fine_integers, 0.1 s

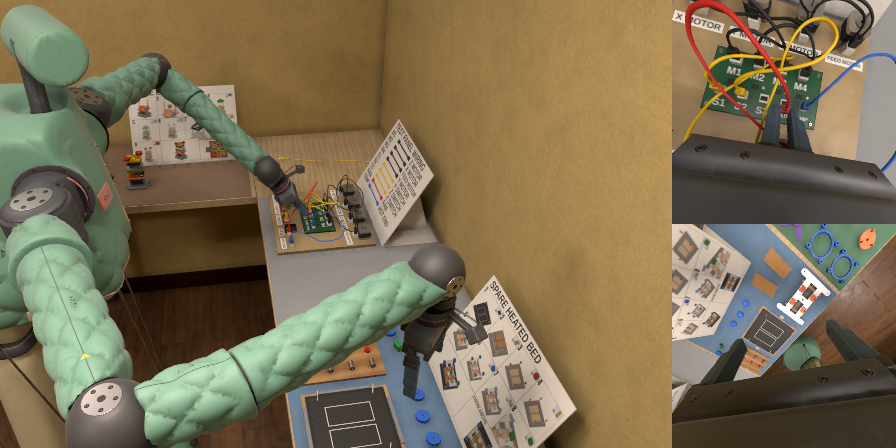R 728 -595 435, 0 0 -100, -65 -76 0, 110. L 679 482 66, 58 0 -81, -1 -100 0, 11. Base. Camera 423 -1307 1246, 17 81 -56, 98 -19 2
72849,-59524,43452,-29492,10793,4,11000,67940,48206,6613,29892,-81,9557,1069,0,0,0

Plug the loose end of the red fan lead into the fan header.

72936,-59510,43389,-29497,10792,16,11000,68051,48182,6488,29888,-66,9547,0,8,-2,4
